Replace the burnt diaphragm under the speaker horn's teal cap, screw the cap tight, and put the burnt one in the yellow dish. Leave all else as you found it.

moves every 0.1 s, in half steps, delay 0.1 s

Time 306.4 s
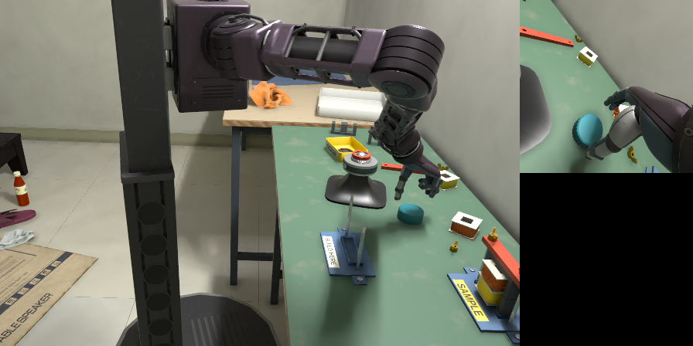C526 R594621466500600500596500528073t512497604i520582606m506582606r492533555l482532550e555535408

R498530501e501530497
R500544500e501548497
R500548500
R500542500
R499532503e495538496
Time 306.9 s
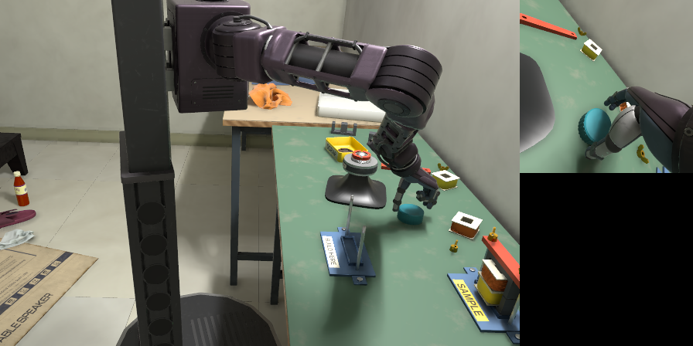C526 R594629466500600500596500528073t512497604i520582606m506582606r492533555l482532550e556542408

R498518504
R497508499
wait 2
Rt500502500
Rt500506500i500496500m500496500
hold
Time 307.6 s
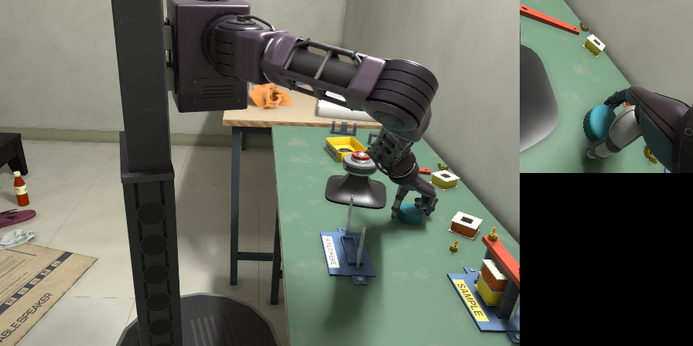C526 R594633466500600500596500528072t512498604i520582606m506582606r492533555l482532550e555547408

Rt500505500i500496500m500496500
Rt500505500i500496500m500495500
Rt500505500i500496500
Rt500505500i500496500m500495500
Rt500505500i500496500m500495500
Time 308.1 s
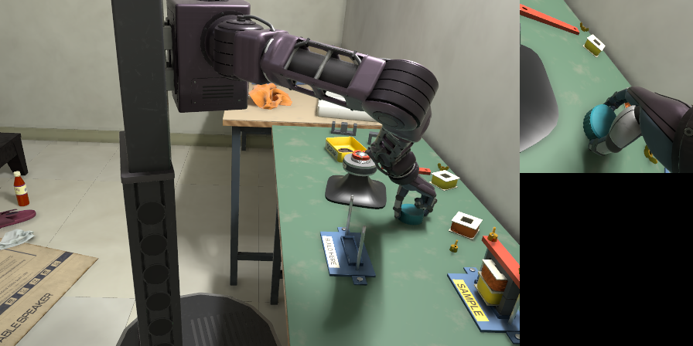C526 R594633466500600500596500528055t512507604i520574606m506574606r492533555l482532550e555547408

Rt500505500i500496500m500495500
Rt501500500i500496500m500500499
Rt501507500i500499500m500497499
Rt501516499i499495500m499493499r500501498l500501498
R499498503t501525496i499491499m499489498r500500497l500500498
R499488503i499489499m500488498l501500498
R499472503t501523496i499488499m500487498r500500498l501500498e488496484
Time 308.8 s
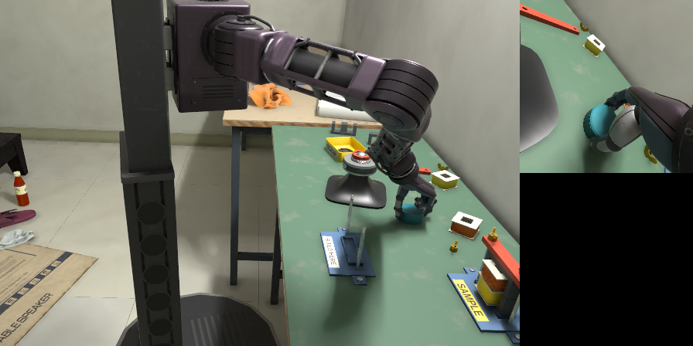C526 R594633466500600500596500528051t513509605i520572605m505572605r492534553l482533548e555547408

R498450501i499487499r500500498e481492474
R497432502r500500498l500500498e476488470
R494412510500490500500i499488499r500500498l500500498e475476468
R491400517500478500500
R483398530500466500500r500501498l500501498
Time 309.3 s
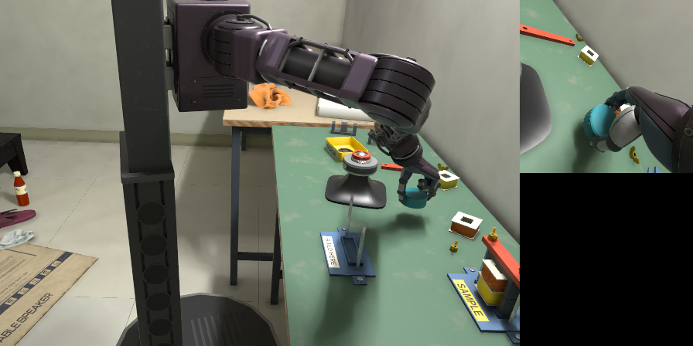C526 R594620466500600500595500530050t513509605i520572605m505572605r492534550l482533546e551544403

R474404547500460500500
R463428569500458500500
R455456588500460500500
R455480590501464502500t500523496r500501499l500501499
R459490581501470502500
